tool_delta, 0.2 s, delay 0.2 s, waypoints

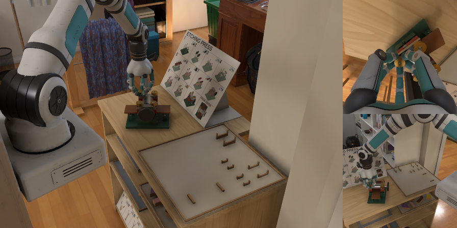R -130 719 1260, 0 100 0, -8 0 -100, 21, tips 0 -18 146, 17 -5 147, 11 15 147, -11 15 147, -19 -5 147. Base. Camera 842, 0 55 83, 100 1 0

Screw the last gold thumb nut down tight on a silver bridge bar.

R500501500501500460502t500499500i502499500m501501500r500502500l498499500 B500500500
